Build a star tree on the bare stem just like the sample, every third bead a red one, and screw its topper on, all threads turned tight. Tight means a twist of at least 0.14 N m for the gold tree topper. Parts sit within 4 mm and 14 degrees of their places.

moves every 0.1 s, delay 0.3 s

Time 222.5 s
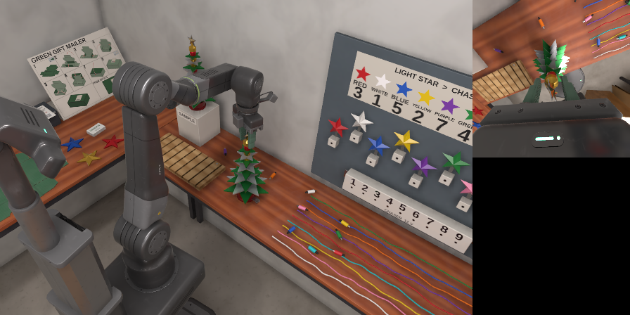C542 R505717499500600500551500414030e444624439

R499499500500509500500
R499499500500531500500
R499499500500549500500
R499499500500556500500
R499499500500557499500
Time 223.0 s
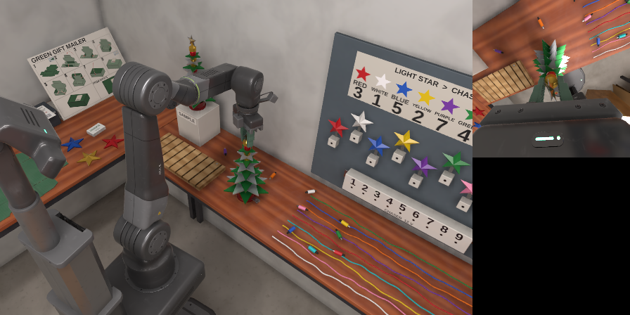C542 R505717499500600500547500412026e444624439

R499499500500557499500
R499499500500557500500
R499499499500557500500
R499499499500557500500
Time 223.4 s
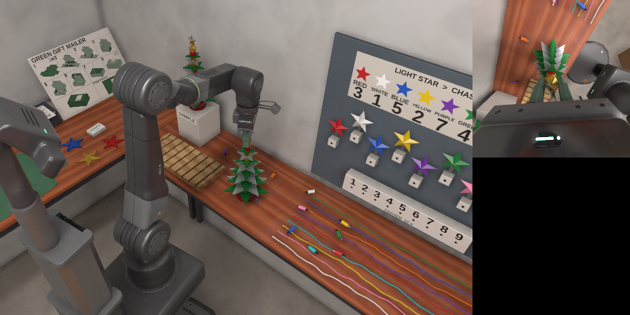C542 R505717499500600500472500404026e444624439

R499499499500557500500
R499499499500557500500
R499499499500557500500
R498499499500558500500
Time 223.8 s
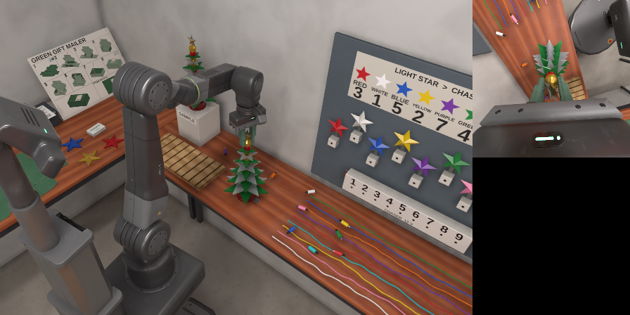C542 R505717499500600500410500457026e444624439

R498499499500558500500
R498499499500557500500
R498499499500557500500
R498499499500557500500
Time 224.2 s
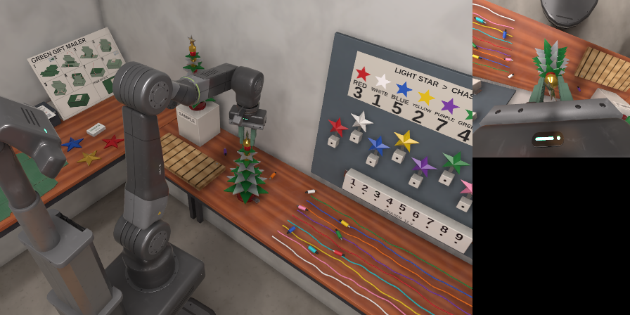C542 R505717499500600500408500540026e444624439

R498499499500557500500
R498499500500557500500
R498499500500557500500
R498499500500557500500
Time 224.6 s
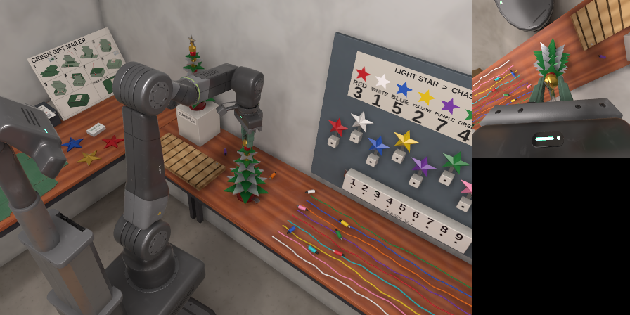C542 R505717499500600500469500595026e444624439

R498499500500557500500
R498499500500557500500
R498499500500557500500
R498499500500557500500
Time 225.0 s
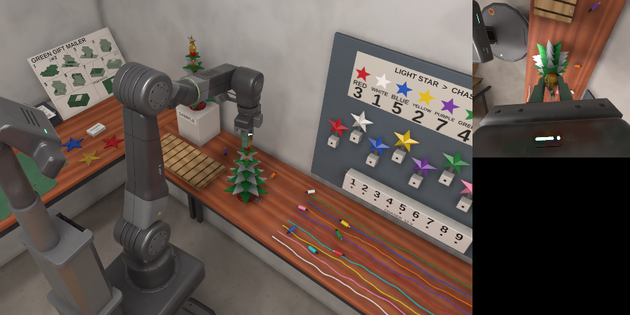C542 R505717499500600500551500586026e444624439

R498499500500557500500
R498499500500549500500
R498499500500527500500
hold
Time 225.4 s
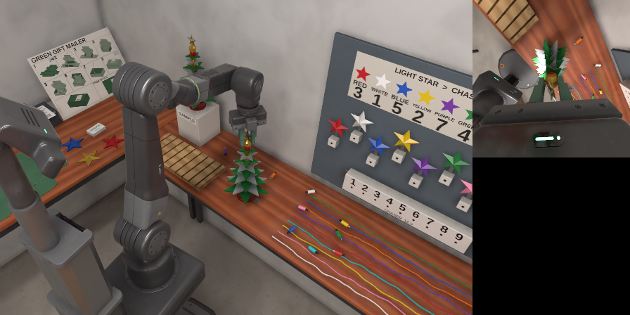C542 R505717499500600500598500520026e444624438

R499499500500501500500
hold
hold
R499499500500499500530
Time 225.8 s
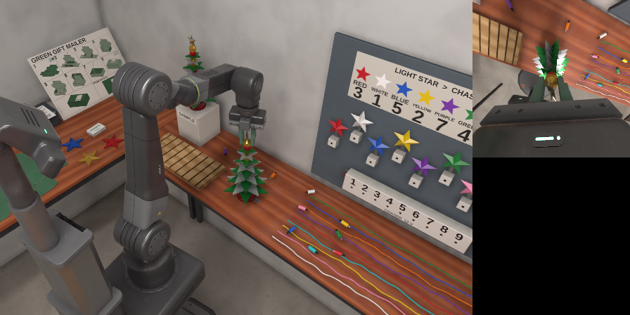C542 R505717499500600500597500475026e444624438

hold
hold
R499499500500500500500
hold
hold
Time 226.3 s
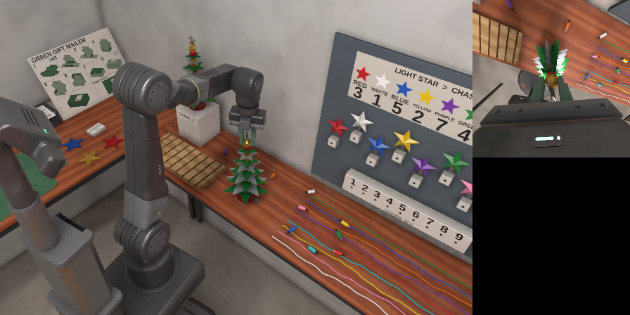C542 R505717499500600500597500475026e444624439

R499500500500491500500
R499500500500469500500
R499500499500450500500
R500499499500442500500
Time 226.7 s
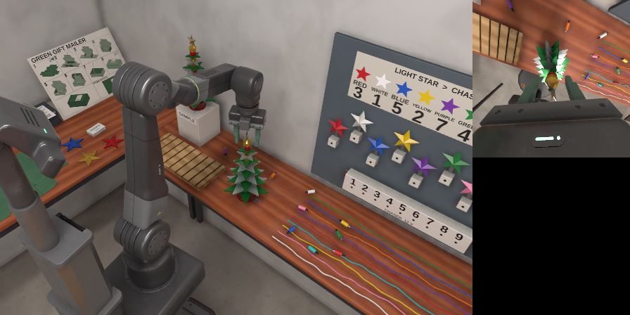C542 R505717499500600500597500475056e444624439

R500499499500441500500
R499500499500441500500
R499500499500441500500
R499499500500441500500
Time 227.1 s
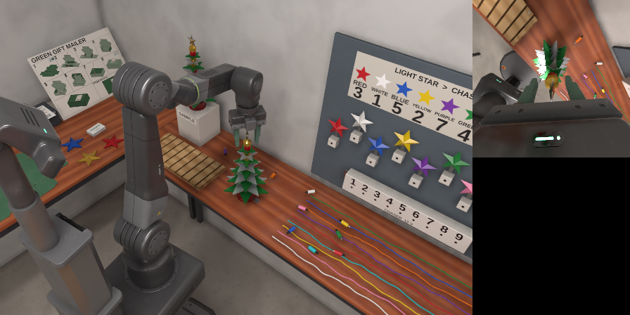C542 R505717499500600500593500536056e444624439

R500499500500441500500
R500499499500441500500
R500500499500441500500
R499500499500441500500
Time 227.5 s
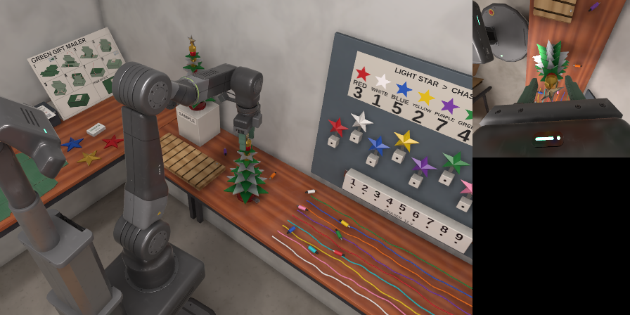C542 R505717499500600500532500595056e444624439

R499500500500441500500
R499499500500441500500
R500499499500442500500
R500499499500442500500
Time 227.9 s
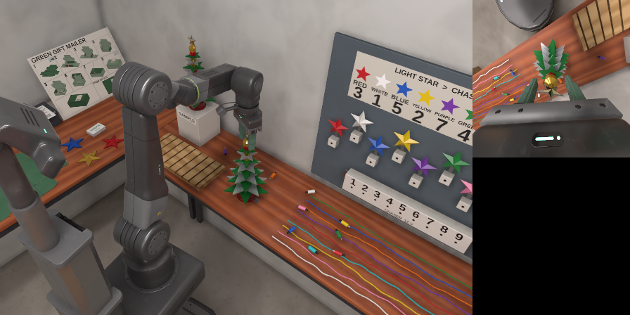C542 R505717499500600500448500585056e444624438

R499500499500441500500
R499500500500441499500
R499499500500450499460
R500499499500472500460
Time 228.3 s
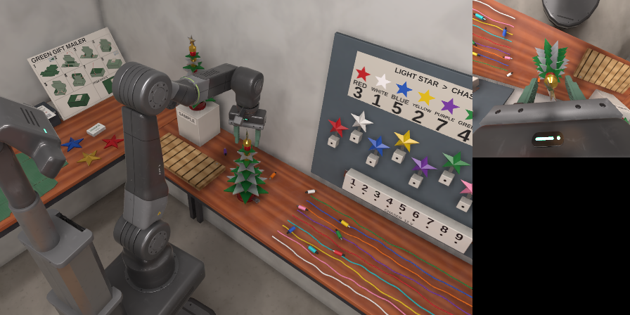C542 R505717499500600500401500515056e444624438

R500499499500491500460
hold
hold
R499500500500501500460
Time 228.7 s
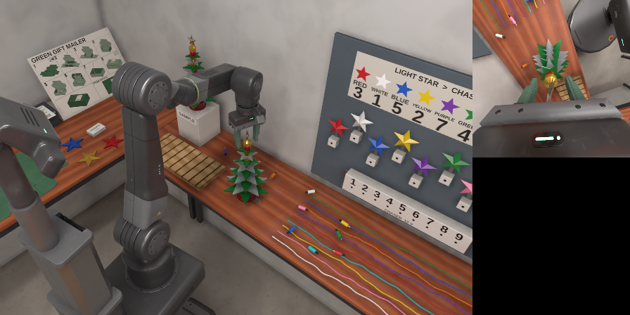C542 R505717499500600500413500450056e444624438

hold
R499500499
R499500499500508500500
R499500499500527500500
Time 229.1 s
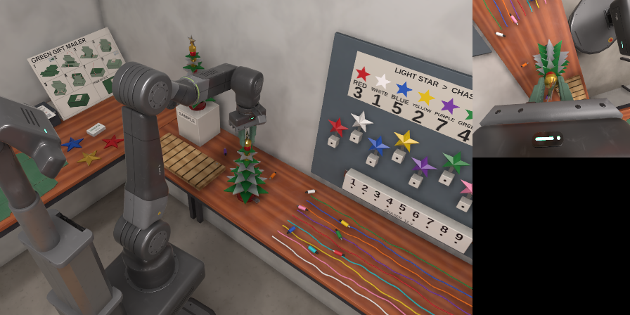C542 R505717499500600500414500449026e444624439

R499500499500544500500
R499500499500551500500
R499500499500552500500
R498500499500552500500
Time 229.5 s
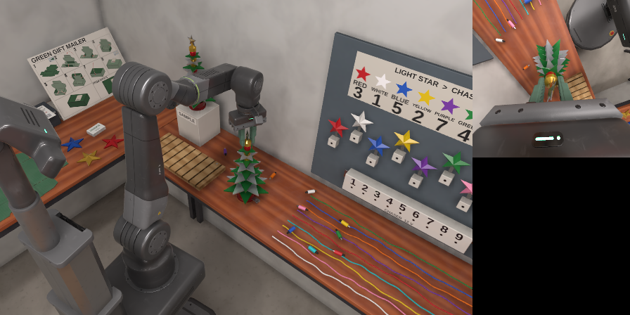C542 R505717499500600500406500465026e444624438

R498500499500552500500
R498500499500552500500
R498500499500552500500
R498500499500552500500
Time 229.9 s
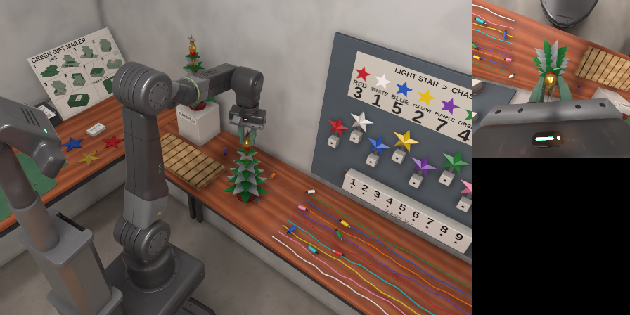C542 R505717499500600500408500540026e444624439

R498500499500548500500
R498500499500537500500
R498500500500527500500
R498500500500523500500
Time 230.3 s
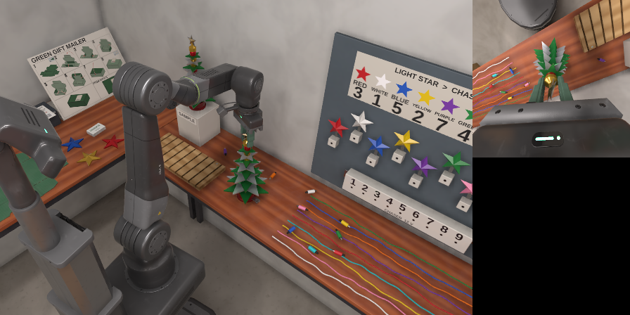C542 R505717499500600500462500592026e444624439

R498500500500523500500
R498500500500523500500
R498500500500523500500
R498500500500523500500
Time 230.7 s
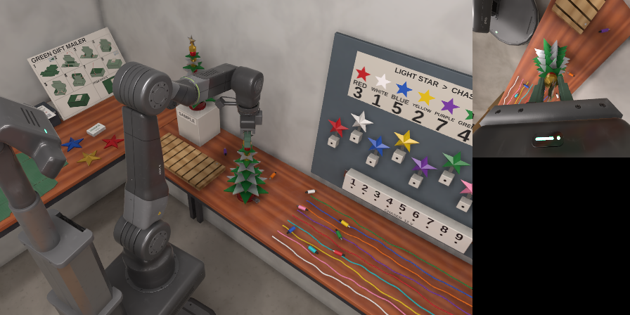C542 R505717499500600500507500600026e444624439

R498500500500521500500
R499500500500516500500
R500500499500512500500
R500500499500509500500
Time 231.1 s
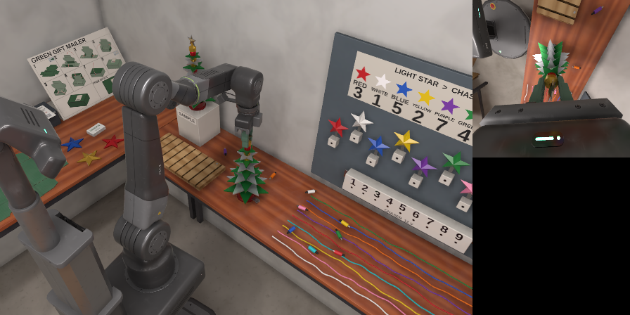C542 R505717499500600500539500592026e444624439

R500500499500509500500
R500500499500509500500
R499500499500508500500
R499500499
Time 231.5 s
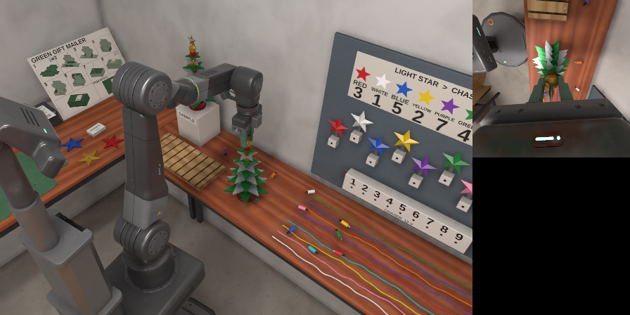C542 R505717499500600500555500584027e444624439

hold
hold
R499500499500501500523
hold
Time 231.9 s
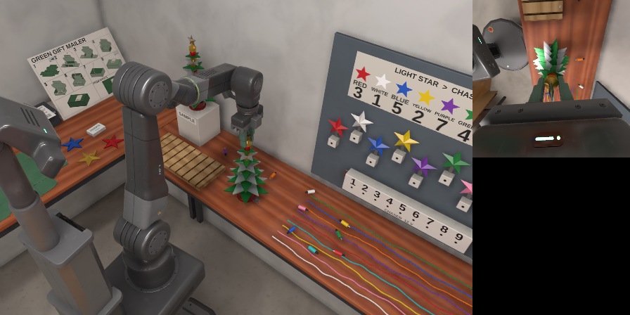C542 R505717499500600500562500578027e444624439

hold
hold
hold
hold
hold
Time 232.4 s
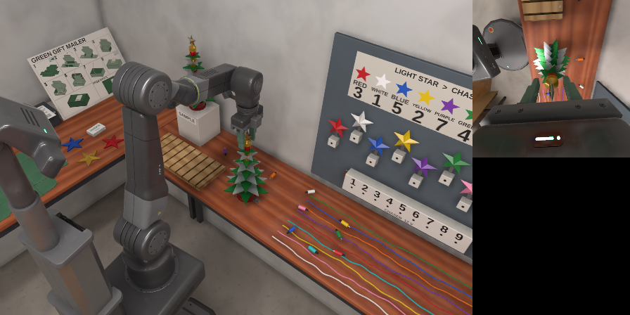C542 R505717499500600500562500578050e444624439

hold
R500491499
R500481499
R500468499
R499460499500499500507
R494457493
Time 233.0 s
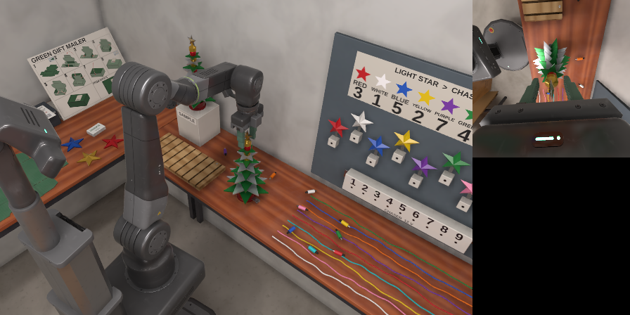C542 R505715499500600500563500578050e443624438

R487460485500500500521
R477471473
R470482466500500500520
R472490469
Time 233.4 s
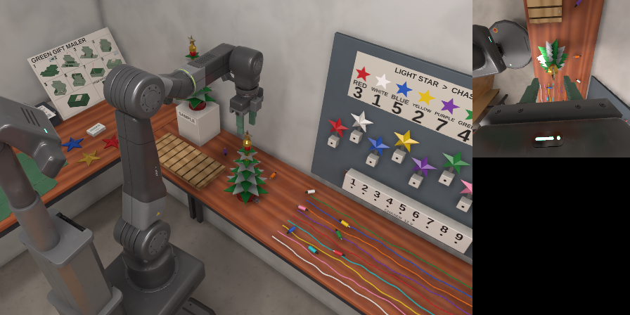C542 R503698497500600500562500578050e440623434

R480493477
R489497487
R494498493
R497499497
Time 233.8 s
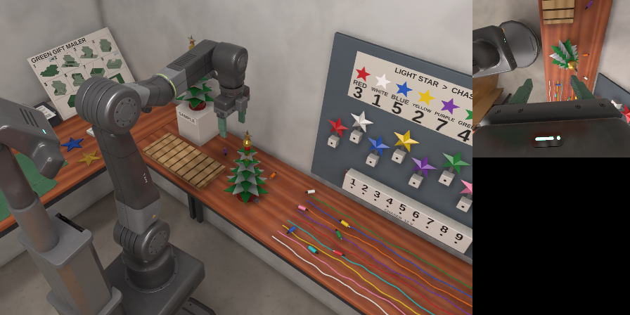C542 R492691485501600500562499578078e430621419

hold
hold
hold
hold
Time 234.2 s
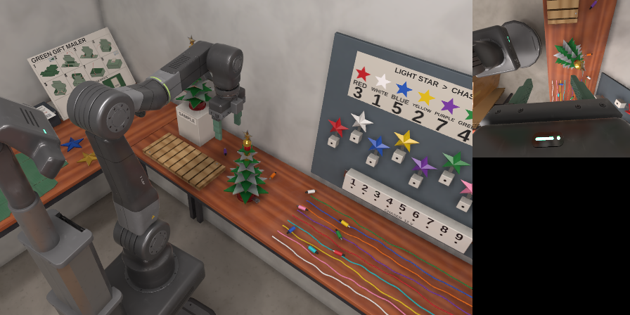C542 R490690482500600500562500578078e427622415

hold
hold
hold
hold
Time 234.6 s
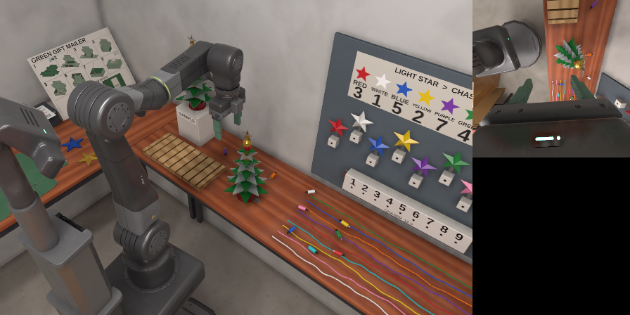C542 R490690482500600500562500578078e428622415

hold
hold
hold
hold
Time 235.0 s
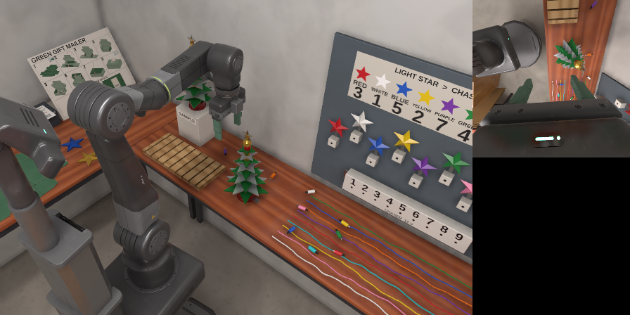C542 R490690482500600500562500578078e428622415

done
